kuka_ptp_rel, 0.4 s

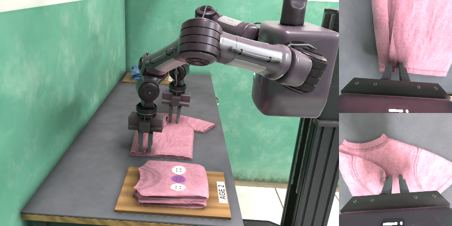R joints 108 41 -118 119 -69 0 77, 417 -159 799, 7 -1 -100, -100 3 -7, 18. L joints 108 22 -121 95 -64 13 70, 500 101 799, 2 0 -100, -100 3 -2, 18. Torso joints 619. Base. Camera 374 1083 1317, 5 -93 -37, -100 -6 3

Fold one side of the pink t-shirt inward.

R: PTP_REL {A1 -0.28, A2 0.64, A3 0.45, A4 1.53, A5 -0.79, A6 1.56, A7 0.89}
L: PTP_REL {A1 -0.47, A2 -0.68, A3 0.41, A4 -1.50, A5 -1.75, A6 3.83, A7 -1.02}
L: GRIP(17.8)
